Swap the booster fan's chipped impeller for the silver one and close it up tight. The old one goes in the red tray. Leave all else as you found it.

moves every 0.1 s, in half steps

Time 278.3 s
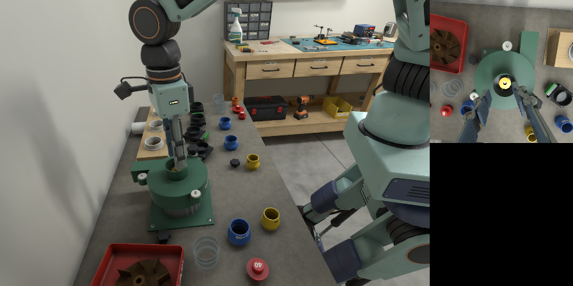C535 R475579354500600500450500586044e553471341

R468504399499424502500
R467508401497424501500
R471530414498422499500
R479566440499424502500
R487592464497424501500
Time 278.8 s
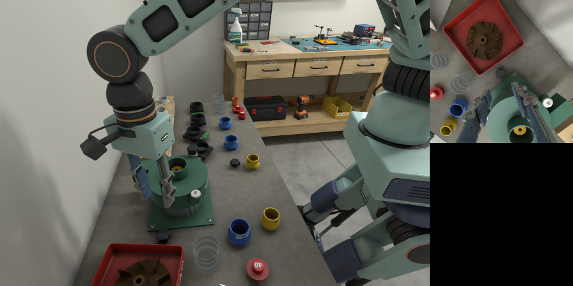C535 R467589332500600501405500530044e547479336

R494598481497422501500
R497588492497438501500
R499568497499468502500
R500544500
R502520501499500502500
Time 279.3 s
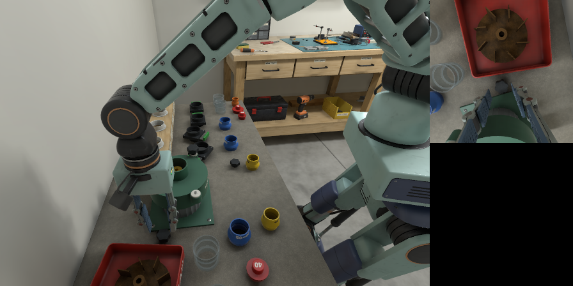C535 R467607330500600501400500494044e539489337

hold
hold
hold
R499520502
R499540502
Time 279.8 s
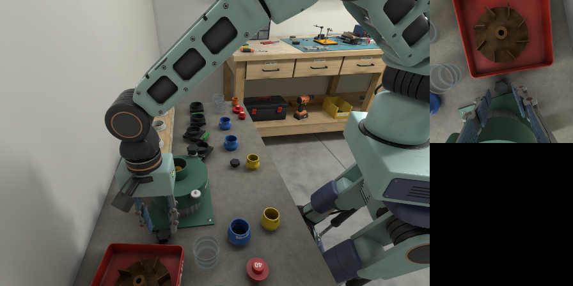C535 R467610330500600500400500494044e539489337

R499546502
R500538500
R500522500
hold
hold
hold
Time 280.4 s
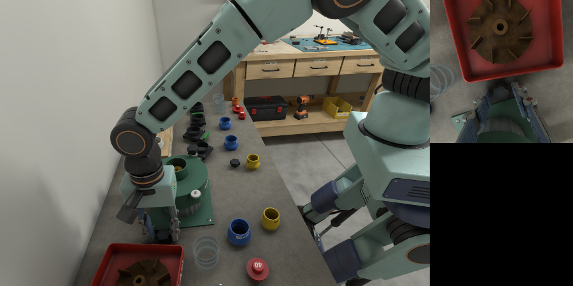C535 R467617331500600500400500494044e536494336

R501500498500500500460
R501500498500500500460
R500500500500500500460
R499500502500500500468
hold
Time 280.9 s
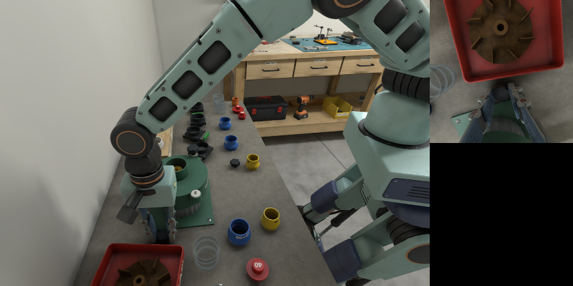C535 R467617330500600500400500494029e536494336

hold
R501486498
R501462498
R500444500500486500500
R502438501500462500500
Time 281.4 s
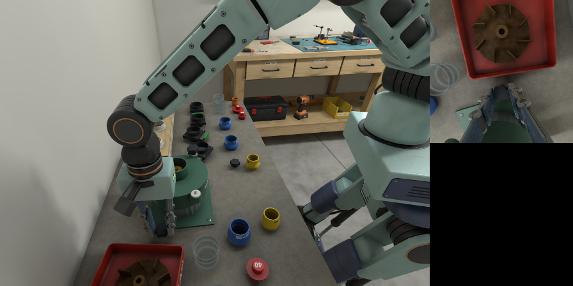C535 R467610330500600500401500490029e539489337

R501442503500436500500
R502452501500414500500
R502462501500400500500
R502464501500394500500
R502462501498394499500
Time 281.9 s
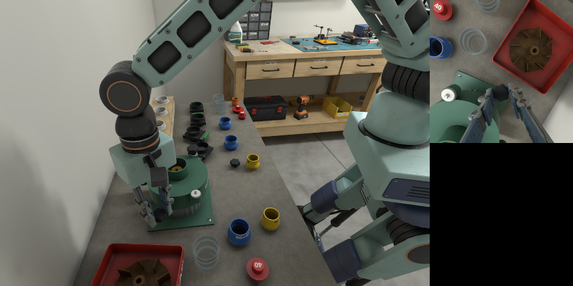C535 R467597331499600500439500421029e541481345

R502464501498396499500
R503464504500394500500
R505464503500394500500
R507462504500396500500
R507464504500394500500
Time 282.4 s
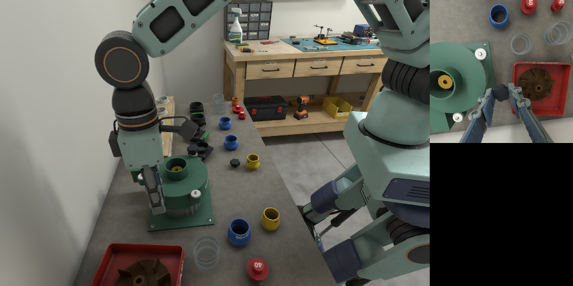C535 R469587331500600500534500406029e543476355

R509466504500396500500
R511468505500396500500
R515468510498394499500e515482528
R521472513498394499500e517480529
R525480513500394500500e517480533
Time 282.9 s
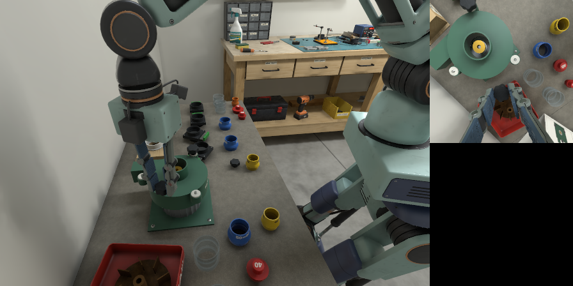C535 R472578333500600500598500478029e546472363

R530490515500394500500
R530498515500396500500
R532502516500396500500
R532506516498394499500
R532508516498394499500
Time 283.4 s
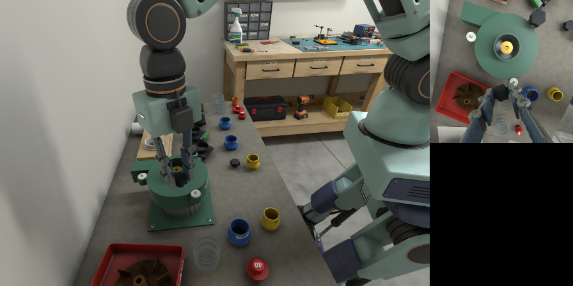C535 R481577338500600500570500571029e551468373

R530512517498396499500
R529518514500396500500
R521524511500396500500
R514530507497392501500
R506524505498418499500
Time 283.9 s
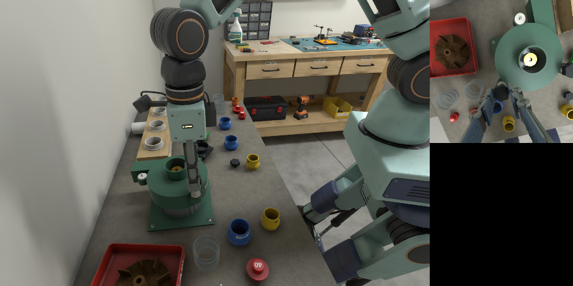C535 R487583341500600500478500598029e551469383

R501512503500462500500
hold
R501500498
R500500500500500500500
R500500500
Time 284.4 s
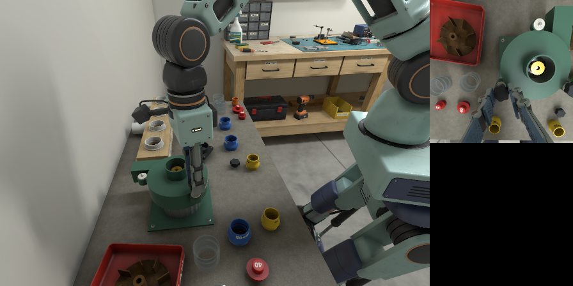C535 R487584341500600500461500592029e550470385

hold
R501504498
R501508498
R500512500
R500510500
R500508500
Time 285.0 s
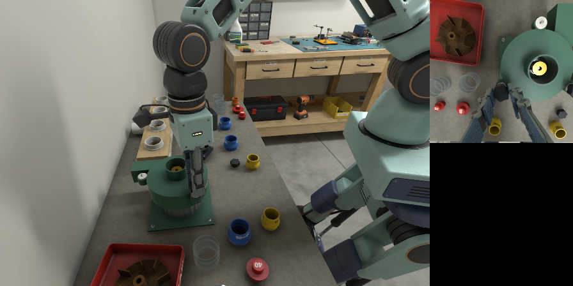C535 R488587341500600500462500592029e549471385

R500508500
R500508500500524500500
R500508500500568500500
R500508500501600498500
R503506499500608496500
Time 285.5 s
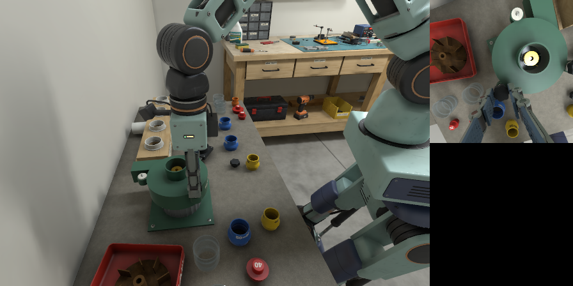C535 R487587341499600500504500600029e550469381

R503506499499610497500
R503506499499610497500
R503506499499610497500
R503506499501610498500
R503506499501610498500
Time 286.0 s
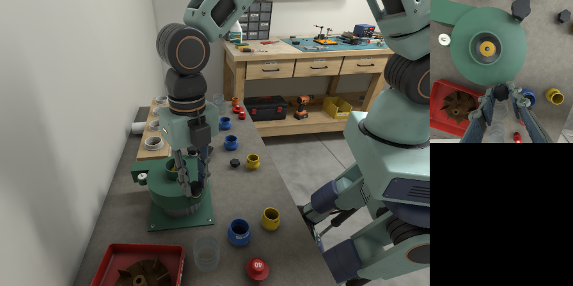C535 R487587341499600500588501548029e552466372

R503506499501610498500
R503506499501610498500
R503506499499610497500
R503506499499610497500
R503506499500608496500
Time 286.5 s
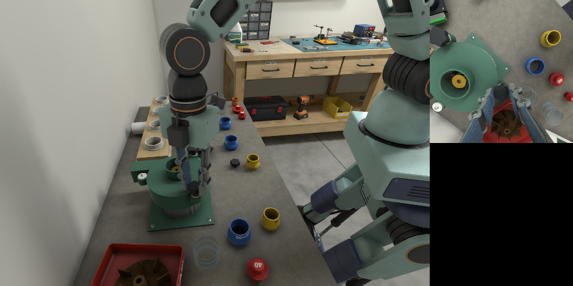C535 R487587341499600500586501450029e555464364

R503506499500610496500
R503506499499612497500
R503506499499610497500
R503506499499610497500
R502506501499612497500
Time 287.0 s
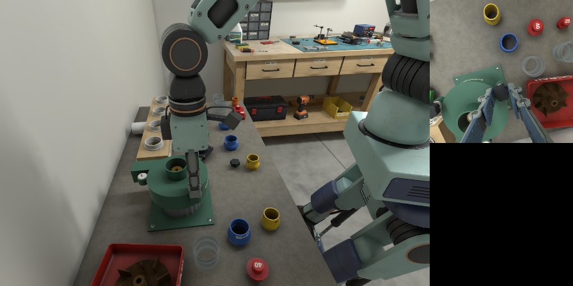C535 R487587341499600501501501400029e556464356

R502506501498610499500
R502506501498610499500
R502506501498610499500
R502506501498610499500
R502506501500610500500
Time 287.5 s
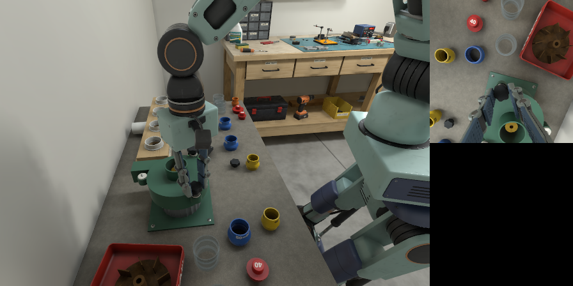C535 R487587341500600500421500439029e557465348

R502506501500610500500
R502506501500610500500e506510461
R502506501501610498500
R502506501501612498500
R502506501501610498500
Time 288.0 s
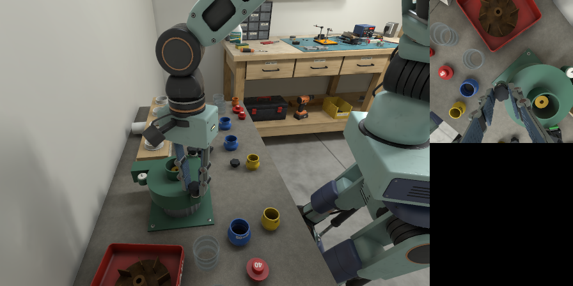C535 R487587341500600500407500537029e559467339

R502506501501610498500
R502506501501610498500
R502506501501610498500
R502502501501586498500
R502496501499542497500
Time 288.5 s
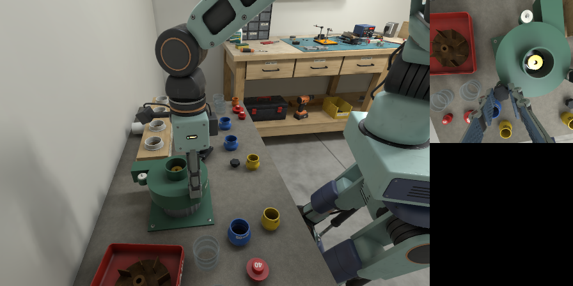C535 R487587341499600500487500599029e561470330

R502492501
hold
hold
R502492501500500500511
hold
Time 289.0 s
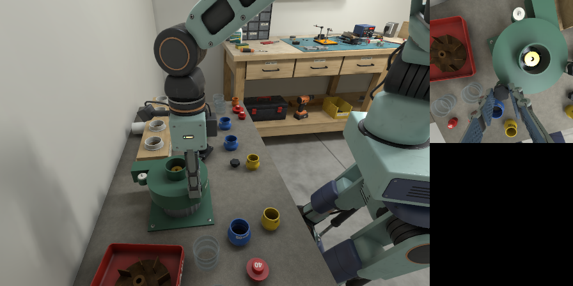C535 R487586341499600500492500600034e561470330

hold
hold
R500502500501476498500
R501500498500432500500
R500500500498402499500
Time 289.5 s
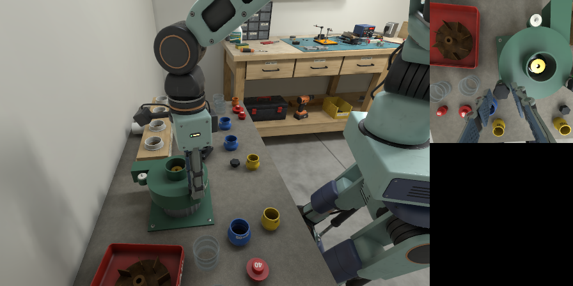C535 R488586341500600500459500591040e561469332

R500500500498392499500
R500502500499390502500
R500500500499392502500
R500500500500392500500
R500500500500392500500
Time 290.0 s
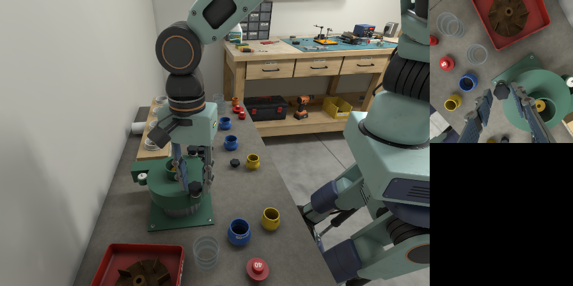C535 R487586341500600500401500512040e559466341

R500500500500392500500
R500500500498392499500
R500500500497390501500
R500500500499392502500
R500500500500392500500
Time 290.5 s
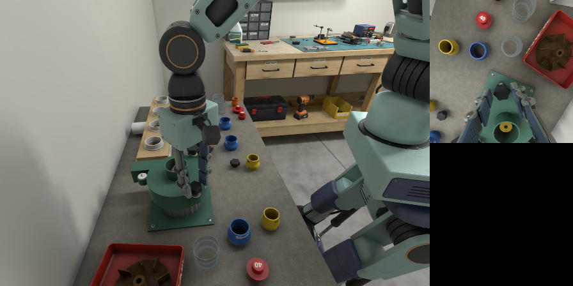C535 R488586341500600500439500421040e558464350

R500502500500392500500
R500502500498392499500
R502500501498392499500
R500502500500392500500
R500502500499390502500
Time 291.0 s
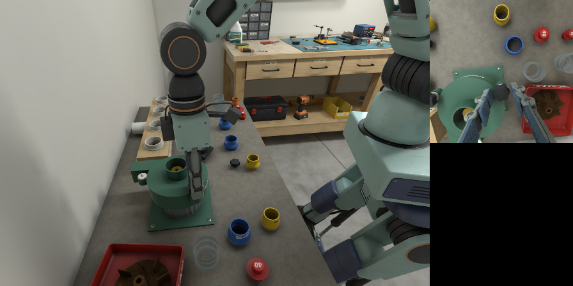C535 R487587341500600500536500407040e556464358

R500500500499392502500
R500500500500392500500
R500502500500392500500
R500502500500392500500
R500500500500392500500e496504522
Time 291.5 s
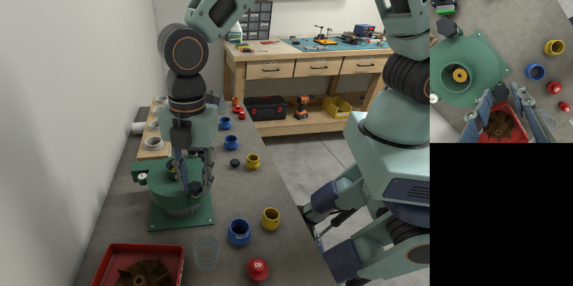C535 R487587341500600500599500483040e554465366

R501500498498390499500
R501500498498392499500
R499500502499394502500
R500500500499392502500
R500502500499392502500
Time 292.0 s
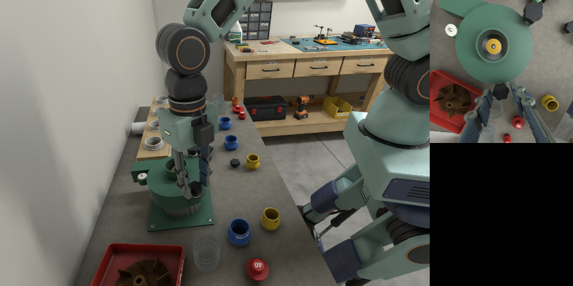C535 R488587341500600500573500569040e552467373

R500502500500392500500
R502500501500392500500
R500500500498392499500
R499500502498392499500
R498502499499416502500
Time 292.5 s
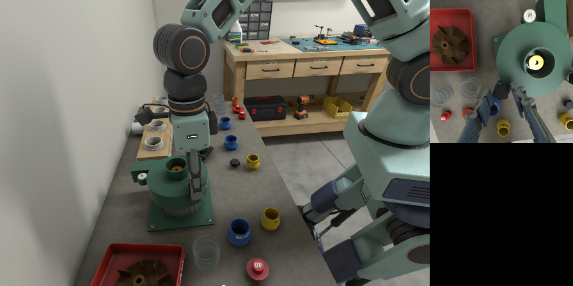C535 R488587341501600500478500598040e549471383

R500500500499460502500
hold
hold
hold
R500500500500502500460
hold
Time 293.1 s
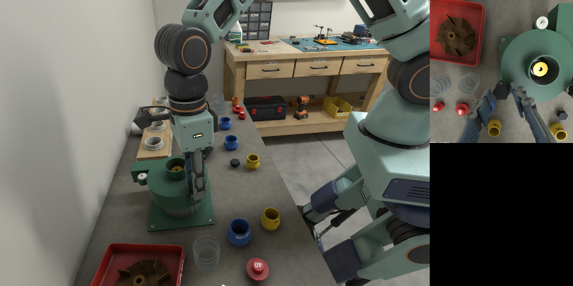C535 R488587341500600500461500592038e549471384

hold
hold
hold
hold
R501500498500524500500
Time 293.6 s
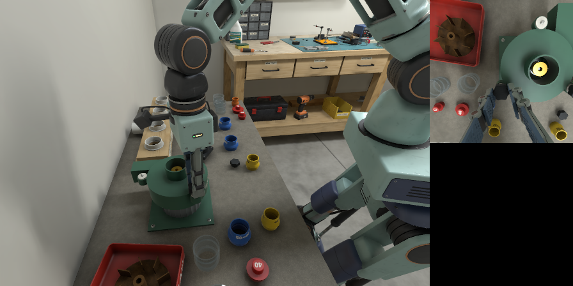C535 R487587341500600500462500592029e549471384

R501500498500568500500
R501500498501598498500
R500502500501606498500
R500502500501608498500
R500502500501610498500
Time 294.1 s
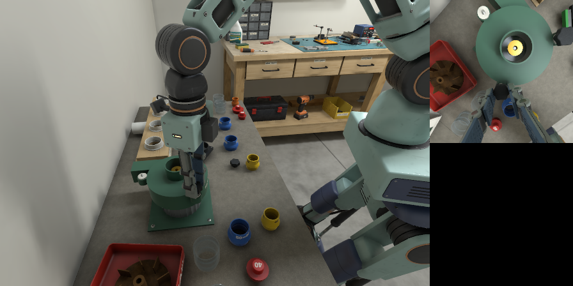C535 R487587341500600500544500590029e551468377

R500502500501608498500
R500502500501608498500
R502502501501610498500
R502502501501610498500
R502502501502608496500
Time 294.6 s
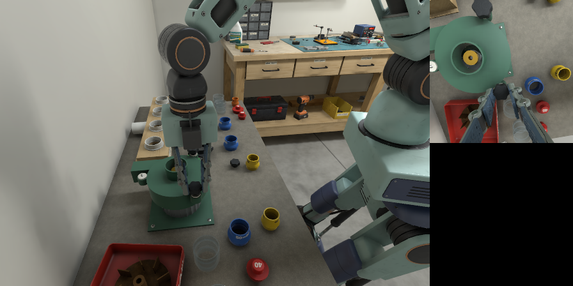C535 R487587341499600499600501508029e553465368

R502502501502608496500
R504502502502608496500
R504502502500610496500
R504502502500608496500
R504502502500608496500
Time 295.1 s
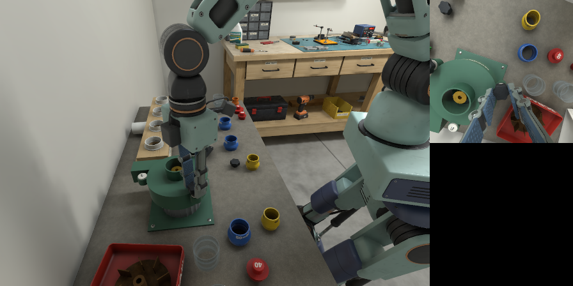C535 R487587341499600500558501419029e555464360

R504502502499608497500
R504502500499610497500e505500467
R504502500497608496500
R504502500497608496500
R504502500498608499500
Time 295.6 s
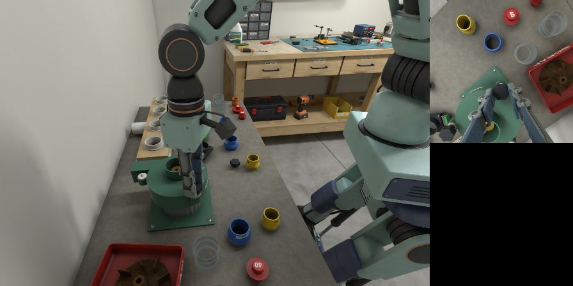C535 R487587341500600501460500408029e557465352

R504502500498608499500
R505502498498608499500
R504502497500610500500
R504502497500608500500
R504502497500608500500
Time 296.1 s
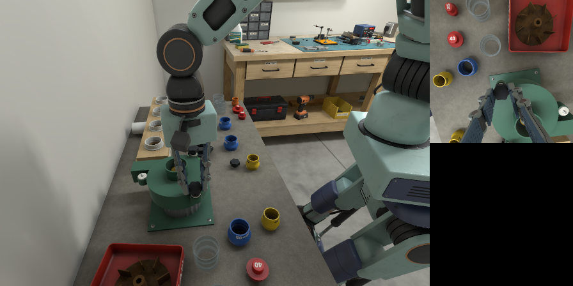C535 R487587341500600500403500477029e558466344

R504502497501608498500
R501502498501608498500
R501502498501608498500
R501500498501608498500
R501500498501608498500
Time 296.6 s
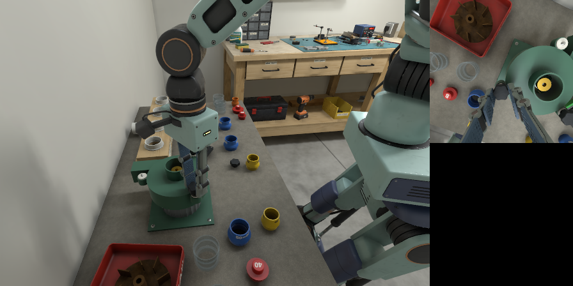C535 R487587341500600500437499578029e560468336

R501500498500610500500
R500500500500584500500e503516468
R500500500498538499500
hold
R500500500500500500500
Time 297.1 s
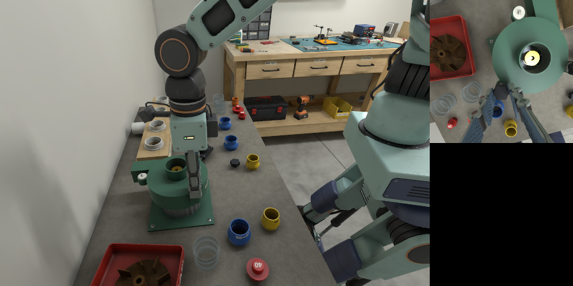C535 R488587341500600500492500600029e561471329

hold
hold
R500500500500500500511
hold
hold
hold
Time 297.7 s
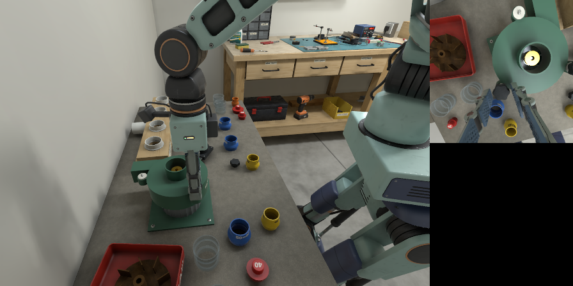C535 R488587341500600500492500600040e561471329

R500500500498476499500
R500500500498432499500
R499500502500402500500
R500500500499394502500
R501500498499390502500
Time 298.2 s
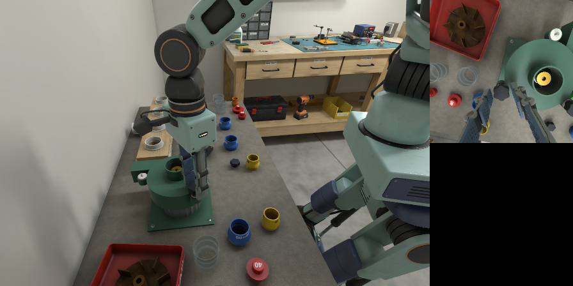C535 R488587341500600500433500575040e560468336

R500500500500392500500
R500500500500392500500
R500500500500392500500
R500500500498392499500
R500500500497390501500
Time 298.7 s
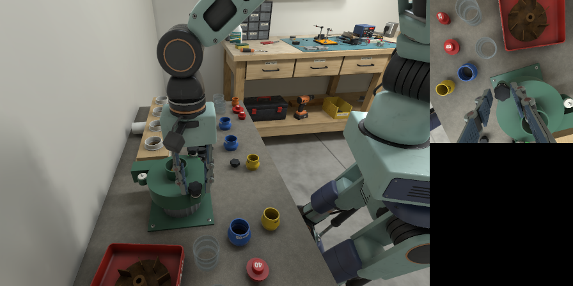C535 R488587341500600501400500491040e558466344

R500500500499392502500
R500500500500394500500
R500500500500392500500
R500500500500392500500
R500500500498392499500
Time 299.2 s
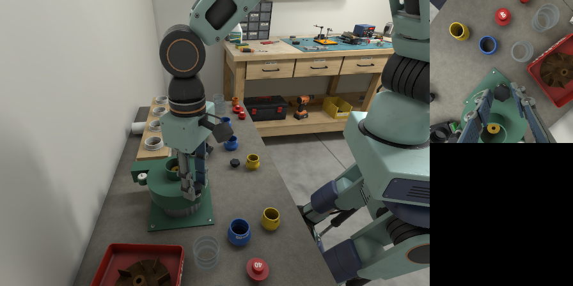C535 R488587341500600500466500406040e557465353

R500500500498392499500
R500500500499392502500
R500500500499392502500
R500500500500392500500
R500502500500392500500
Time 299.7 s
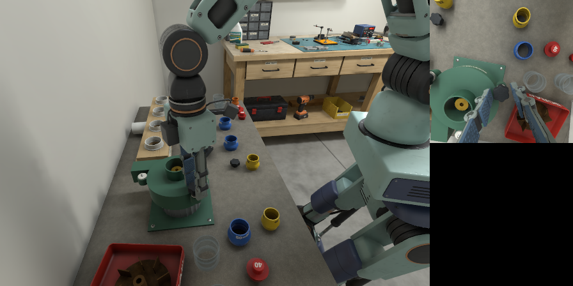C535 R487587341500600500563500422040e555465361

R500500500500392500500
R500500500500392500500
R500500500498392499500e495504524
R500500500498392499500
R500500500499390502500
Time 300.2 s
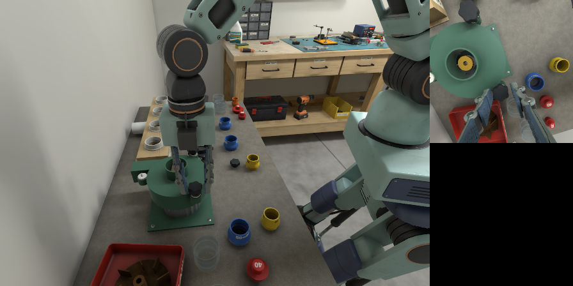C535 R487587341500600500599499514040e553466368

R500500500499392502500
R502500501500392500500
R500500500500392500500
R500500500497394501500
R500500500497392501500
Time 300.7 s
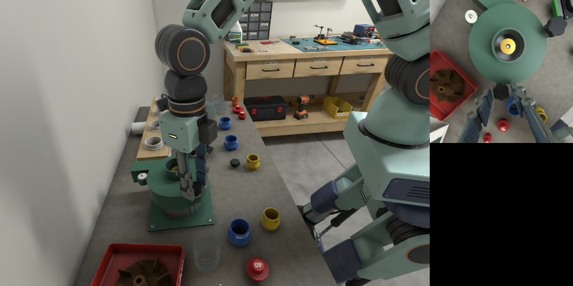C535 R488587341500600500540500592040e551468377

R500500500500390500500
R500500500500390500500
R500502500499418502500
R500500500499462502500
R501500498500490500500
